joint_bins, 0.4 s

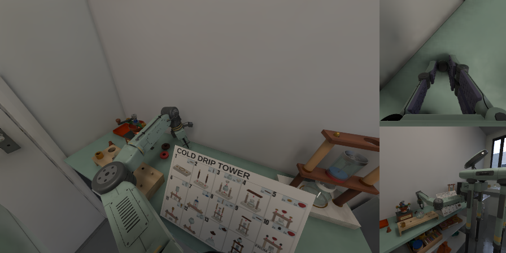R joints -78 83 79 80 -95 -86 -135, 747 312 806, 23 -25 -94, -73 -69 1, 23. Torso joints 601. Base. Camera 235 39 1348, 73 36 -57, 44 -90 0

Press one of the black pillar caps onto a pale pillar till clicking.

128 134 129 128 122 129 127 22 128 128 128 128
